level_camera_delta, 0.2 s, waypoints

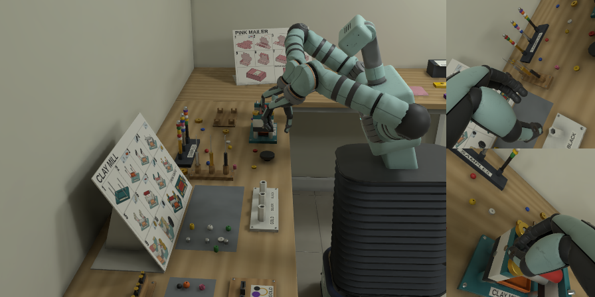R 163 660 1706, -1 100 0, -92 -1 39, 0, tips 21 42 99, 19 47 104, 6 53 106. L 152 556 1310, 0 100 0, 86 0 -52, 40, tips 12 -13 104, 20 -66 105, 5 -66 105. Base. Camera 783, -1 43 90, 100 2 0

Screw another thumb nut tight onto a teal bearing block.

R504500500500501499501t492490504i500501500m499493498 L501499501500502500499t500500500i500500500m501500500 B500500500
